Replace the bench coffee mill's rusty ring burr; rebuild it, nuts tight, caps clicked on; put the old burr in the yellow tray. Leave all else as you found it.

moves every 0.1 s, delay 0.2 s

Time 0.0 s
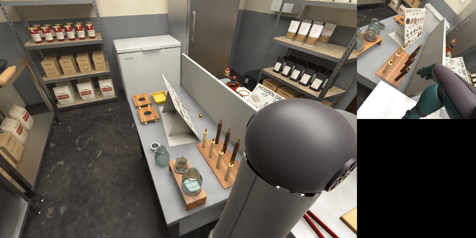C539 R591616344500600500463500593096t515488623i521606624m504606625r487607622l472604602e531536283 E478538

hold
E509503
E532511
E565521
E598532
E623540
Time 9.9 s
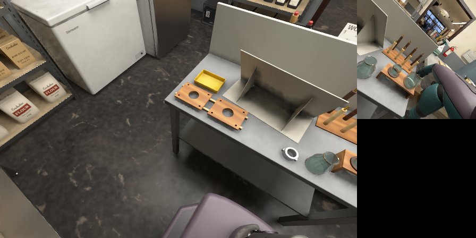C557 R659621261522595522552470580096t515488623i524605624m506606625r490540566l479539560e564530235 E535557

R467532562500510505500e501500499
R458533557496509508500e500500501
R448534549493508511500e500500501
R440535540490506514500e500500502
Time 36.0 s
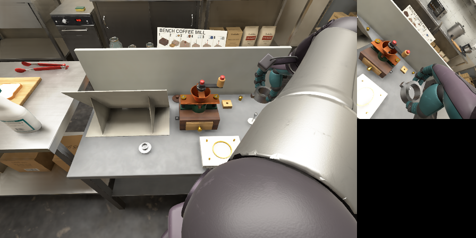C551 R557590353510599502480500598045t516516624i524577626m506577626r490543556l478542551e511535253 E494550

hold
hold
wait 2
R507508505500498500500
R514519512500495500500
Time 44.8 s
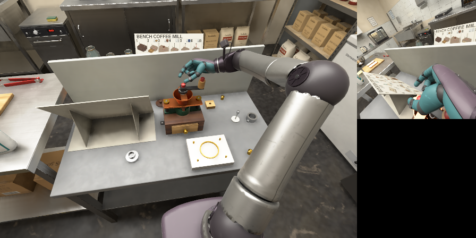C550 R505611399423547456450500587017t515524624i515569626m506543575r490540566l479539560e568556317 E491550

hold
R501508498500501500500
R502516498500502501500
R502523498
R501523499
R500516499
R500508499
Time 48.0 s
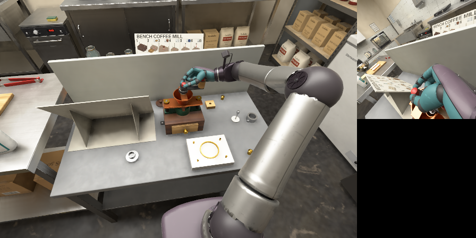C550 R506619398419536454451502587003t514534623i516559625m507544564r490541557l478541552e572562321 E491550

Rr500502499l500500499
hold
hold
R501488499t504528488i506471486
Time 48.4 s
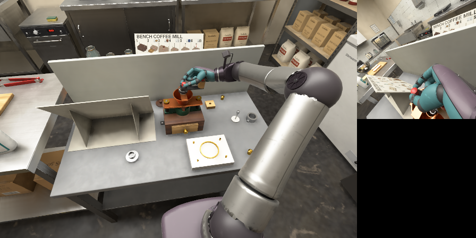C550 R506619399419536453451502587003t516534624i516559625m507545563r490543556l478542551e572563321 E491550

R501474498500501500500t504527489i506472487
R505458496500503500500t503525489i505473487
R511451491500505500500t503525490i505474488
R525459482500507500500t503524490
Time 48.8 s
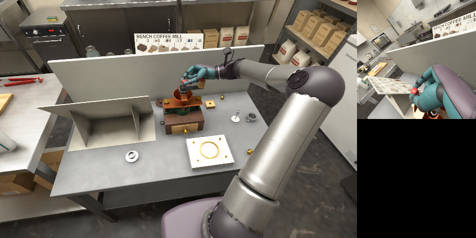C550 R506612398419536454452502588003t516533624i516559625m507545563r490543556l478542551e571559318 E491550

R540475473501509500500t503524491i504475489
R550495468501511500500t503523491
R551512468501511500500
R540532474501511500500
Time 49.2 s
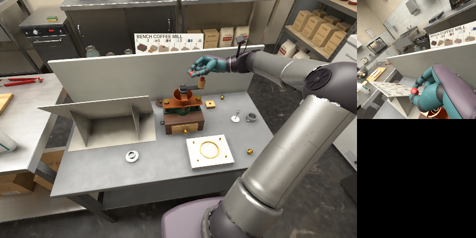C550 R517602392414536463461502592003t516533624i517559625m507545563r490543556l478542551e572550305 E491550

R527548481501511500500
R515559489500511500500e516510501
R507563493500510500500
R502565496501510499500
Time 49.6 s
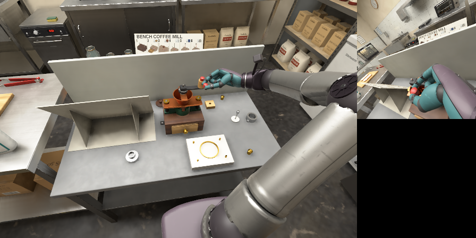C550 R528616385410536475474501597003t516533624i517559626m507545563r490543556l478542551e576550299 E491550

R500565497501510499500
R500565497501509499500
R500563497501508499500
R500556498500506499500
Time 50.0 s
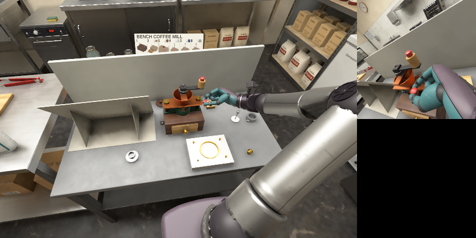C550 R529638385408537486485500599003t515533624i517559626m507545563r490543556l478542551e585559304 E491550

R499546498
R499533498
R499522498
R499512499t504523492
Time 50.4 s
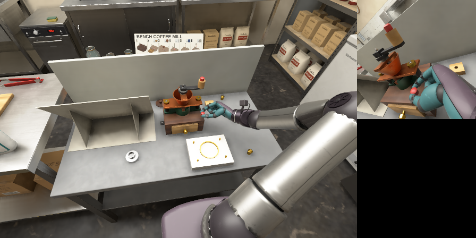C550 R529655385408537491490500600003t515533624i517559626m507545563r490543556l478542551e591570309 E491550

hold
hold
hold
R500499499t504524490i503476489
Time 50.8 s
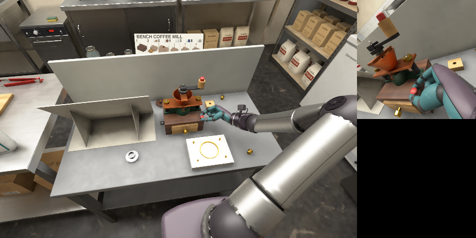C550 R529659385408537491490500600004t516533624i517558625m507545563r490543556l478542551e593572310 E491550

hold
Rt502512496i501488495
R500499499501499500500t499500500i501500500
Rt499498500i501502500
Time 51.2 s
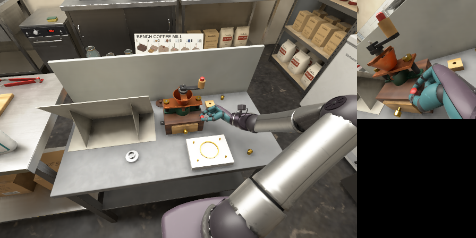C550 R529659385408537491490500600004t517533624i516558625m507545563r490543556l478542551e593572310 E491550

Rt499496500i501504500
R499493499500500500500t500490500i500510500m500500502r500499502l500499501
R499481499t499485500i499517500m500500506r500497503l501497503
R500468493500501497500t499490500i498512500r500498506l500499504
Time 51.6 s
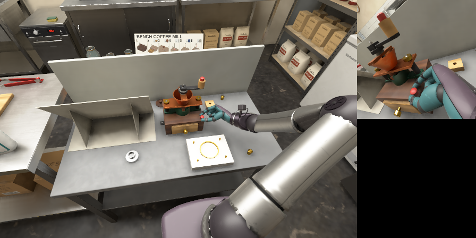C550 R529658385408538490489500599009t516529624i517562625m507545563r490543556l478542551e593572310 E491550

R502457481501501493500m499500506r500499504l501499503
R504458467502500487500m499499505r500500503l500501504
R505467455502499482500m500499505r500500502l501499505
R503476452502499479500r500500502
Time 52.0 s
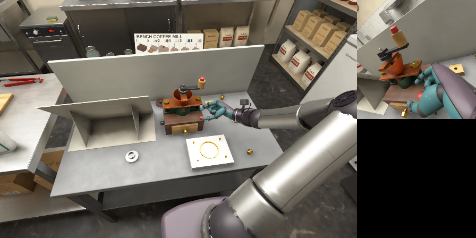C550 R530646380411544492490500600027t515518624i515575625m506544571r490541561l478540555e586559301 E491550

R501480455502499478500r500500502
R497479467503499478500r500500502
R492477481503499478500r500500502
R485474499503498477500r500500502
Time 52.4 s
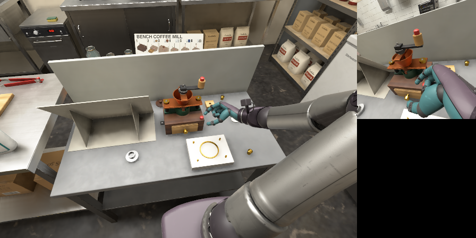C550 R531639366424565493490499599027t515518624i515576625m507544574r490540564l479539559e569541286 E491550

R479472516502498477500
R475470528502498477500
R472468536503499477500
R471467539503499477500
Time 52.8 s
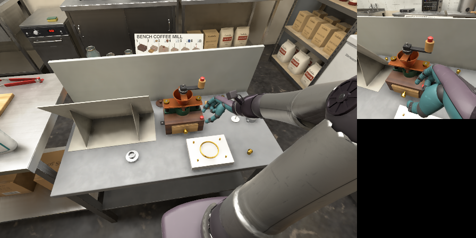C550 R526631368445583493487500599027t515518624i515576625m507544574r490540566l479539559e551533278 E491550

R470467540503499477500
R470467541504500478500
R470466541504500478500
R470470540504500478500
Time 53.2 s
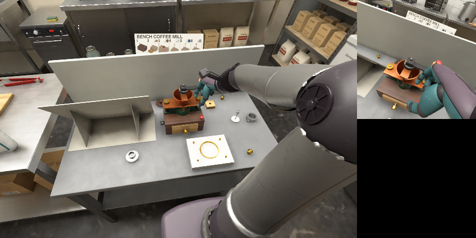C550 R518622380466594494486501599027t515518624i515576625m507544574r490540566l479539559e544532278 E491550

R471475540504500477500
R476490533503500480500
R484509522503500487500
R493524511502500493500
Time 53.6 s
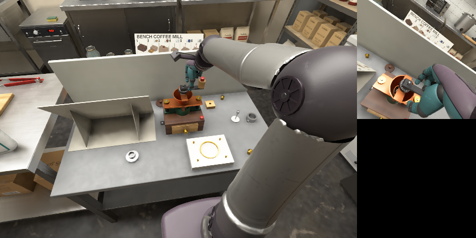C550 R508613395494600498485501599027t515518624i515576625m507544574r490540566l479539559e538534287 E491550

R499529503
R501523500
R501513499
hold
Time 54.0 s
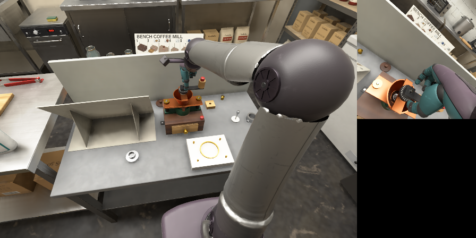C550 R506621398500600500485500599027t515518624i515576625m507544574r490540566l479539559e537535293 E491550

hold
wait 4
R502499499
hold
hold
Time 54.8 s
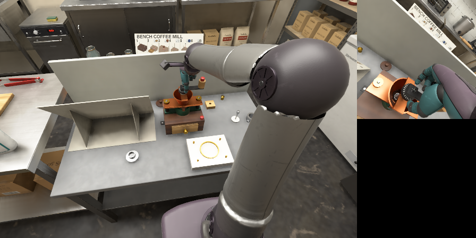C550 R506622398500600500485500599027t515518624i515576625m507544574r490540566l479539559e537535293 E491550

hold
R501500499500498500500t500505500i500495500
R501500500500497500500
Ri500495500
Rt500504500i500495500
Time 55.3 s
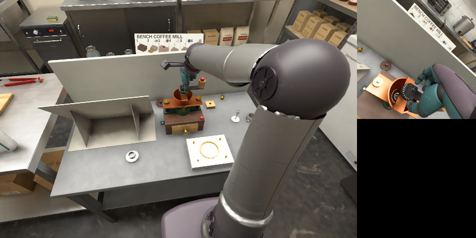C550 R506622398500600500485500599026t515518624i515575625m507544574r490540566l479539559e537535293 E491550

Ri500495500
Rt500504500i500495500
Rt500504500i500494500
Rt500504500i500494500
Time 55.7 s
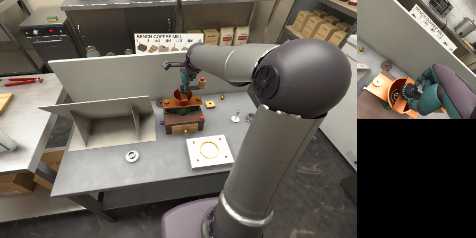C550 R506622399500600500482500598016t515524624i515567626m507544574r490540566l479539559e537535294 E491550

Rt500504500i500497500
Rt501514496i502485495m500500499r500500499l500500499
Rt503529489i505471487m500500497r500500497l500500497
Rt505540481i508461478l501500497
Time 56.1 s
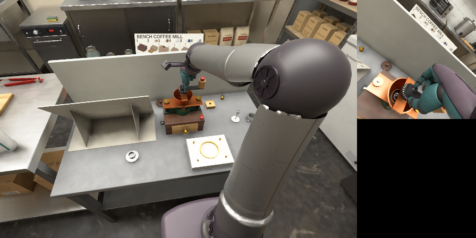C550 R506622399500600500482500598012t515527625i515564626m507544574r490540566l479539559e537535294 E491550

Rm500500497r500500497
Rt505540481i507461478m500500497r500500497l501501497
Rm500500497
R500498499t505539481m500500497r500500497
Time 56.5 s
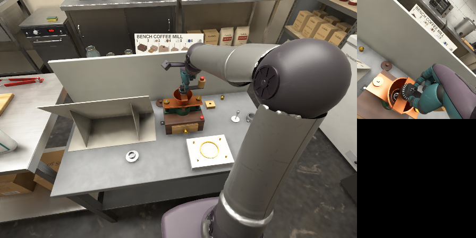C550 R506623398500600500482500598009t515529624i516563625m507544571r490540563l479539557e537535294 E491550

R500494499m500500497r500500497l500500498
R500488499
R501483499m500500497r499501497l500500498
R501481498
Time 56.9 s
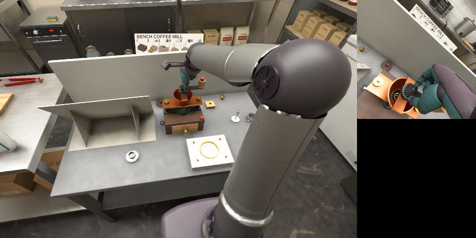C550 R506622398500600500482500598009t515529624i515563625m507544567r491540559l479540553e537535293 E491550

R501480499m500500497l500501499
R500482499
R501487499m500501498r500502499l500501499
hold
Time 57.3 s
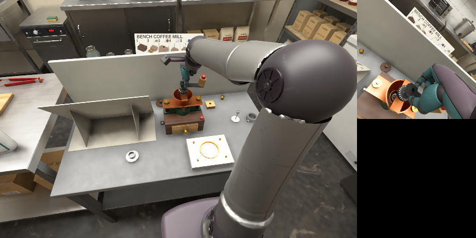C550 R506616398500600500482500598009t515529624i515563625m507544564r490541557l479540552e537534291 E491550

R501497499
hold
hold
R512499504
